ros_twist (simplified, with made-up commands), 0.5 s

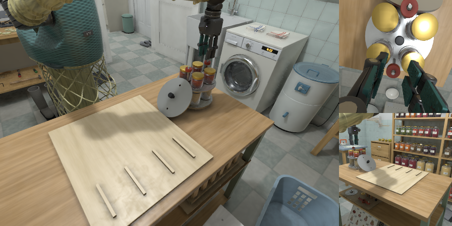R 862 137 240, 1 0 -100, -94 35 -1, 37. Base. Camera 1171 -623 565, -41 64 -65, 82 57 3

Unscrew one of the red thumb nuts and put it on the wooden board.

twist: {linear: {x: -0.024, y: -0.078, z: 0.039}, angular: {x: 0.00, y: 0.01, z: 0.69}}
gripper: {position: 0.037}
cmd_vel: {linear: {x: 0.000, y: 0.000}, angular: {z: 0.000}}
